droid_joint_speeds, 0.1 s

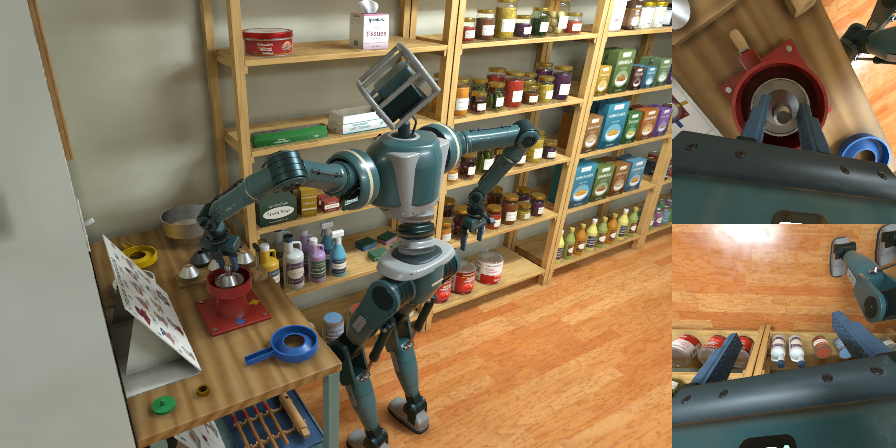R joints 73 129 -147 124 43 -29 17, -4 -449 756, -1 0 -100, 0 100 0, 110. L joints 33 121 -71 105 136 -52 87, 243 536 948, 17 -29 -94, -87 -50 0, 34. Torso joints 419. Base. Camera -937 1218 1751, 65 -62 -45, -69 -72 0

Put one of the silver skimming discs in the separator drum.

[0.00, 0.00, 0.00, 0.01, 0.00, -0.01, 0.00, 0.00, -0.17, -0.02, 0.64, -0.18, -0.09, -0.49, 0.30, 0.33, 0.000, 0.000, 0.000, 0.00]
